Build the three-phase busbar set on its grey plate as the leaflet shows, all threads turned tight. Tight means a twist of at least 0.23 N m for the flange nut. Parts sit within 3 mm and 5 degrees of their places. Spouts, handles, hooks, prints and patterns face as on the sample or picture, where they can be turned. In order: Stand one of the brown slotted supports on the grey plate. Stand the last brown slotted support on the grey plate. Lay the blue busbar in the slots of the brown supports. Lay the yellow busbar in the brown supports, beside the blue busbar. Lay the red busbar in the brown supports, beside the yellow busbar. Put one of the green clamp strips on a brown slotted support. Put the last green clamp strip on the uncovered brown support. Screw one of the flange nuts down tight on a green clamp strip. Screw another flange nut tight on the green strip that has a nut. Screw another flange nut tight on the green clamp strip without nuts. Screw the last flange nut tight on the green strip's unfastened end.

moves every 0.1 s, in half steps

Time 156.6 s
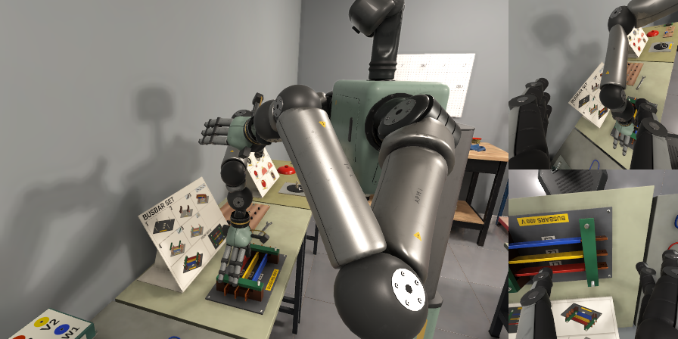C517 R487644453499600497468497405126t500426646i523600631m500574647r477601630e489541521 L485540434460536584588542523126t500576645i523426647m500426647r477426647e537560322

R502498517500494500500t500503499m500495500
R502498536499486502500t500507499m500492500
R504498558499476502500t500510499m500490499
R506500573500470500500t500510499m500490499
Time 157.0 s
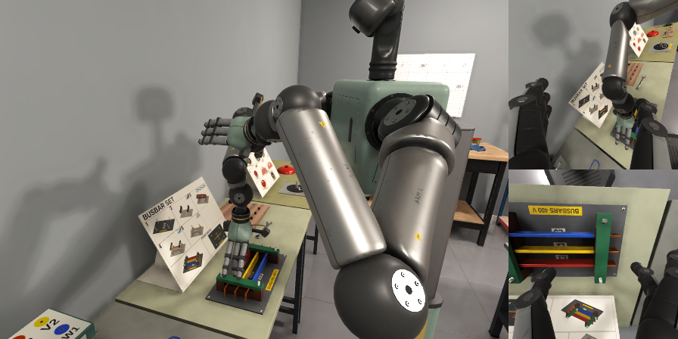C517 R487644462498600497481497402112t500434645i523602629m500564647r477603629e490540528 L485540434460536584588542523126t500576645i523426647m500426647r477426647e537560322

R508500583500468500500t500509500m500490500
R507500585500466500500t500507500m500489500e519476571
R505500588500464500500t500506500m500489500
R506498589502462501500t500506500m500488500
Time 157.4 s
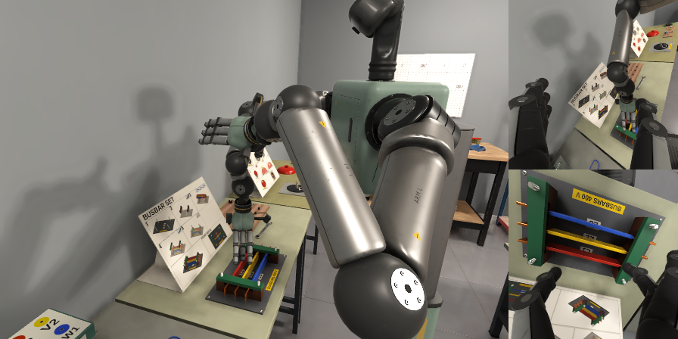C517 R488644480499600497508497400092t500442645i523602629m500551646r477603629e494536543 L485540434460536584588542523126t500576645i523426647m500426647r477426647e537560322

R507498587502464501500t500507499m500488496
R506500586500464500500t500508500m500488492
R506500589500464500500t500508500m500488488
R506498586500464500500t500509499m500490487e542476563
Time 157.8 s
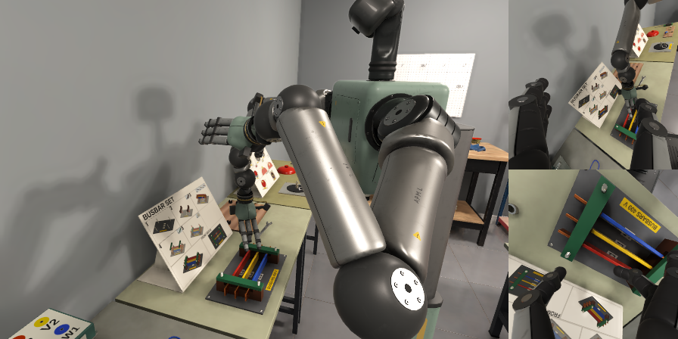C517 R489644499499600497534498406068t500449645i523602629m500535637r477603629e503532559 L485540434460536584588542523126t500576645i523426647m500426647r477426647e537560322

R507500587502462501500t500509496m500490491e545482558
R507500587502462501500t500509492m500490495e557498565
R507500587500464500500t500509490m500490499e560500560
R507500587500464500500t500510487m500495500e560498553
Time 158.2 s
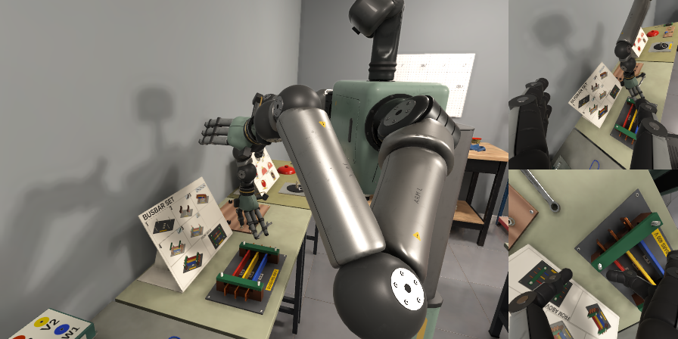C517 R490644518499600497559498419045t500461637i523602629m500524631r477603629e515530573 L485540435460537584588542523126t500576645i523426647m500426647r477426647e537560322

R506498586502462501500t500510490m500495500e564500553
R507500587502462501500t500509493m500497500e565506547
R507500587500462500500t500507498m500497500e559496538
R507498585500464500500t500506500e554490534
